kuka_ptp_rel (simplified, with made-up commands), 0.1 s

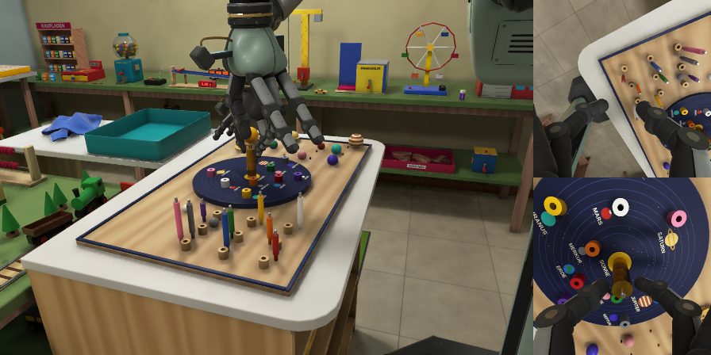R joints 108 -7 -136 78 -46 24 -161, 576 23 97, 5 -2 -100, 93 -36 6, 28, tips 0 -24 145, 23 102 129, 0 22 146, -23 102 129. L joints -25 121 27 128 -70 21 -61, 406 358 255, 0 -1 -100, 89 -45 0, 30, tips 0 25 145, 23 -101 131, 0 -23 147, -23 -101 131. Torso joints 760. Base. Camera 162 891 435, 36 -84 -40, -92 -38 -3

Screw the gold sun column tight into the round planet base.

R: PTP_REL {A1 -0.06, A2 0.10, A3 0.29, A4 0.11, A5 -0.33, A6 -0.17, A7 0.98}
R: GRIP(20.8)
L: GRIP(30.6)
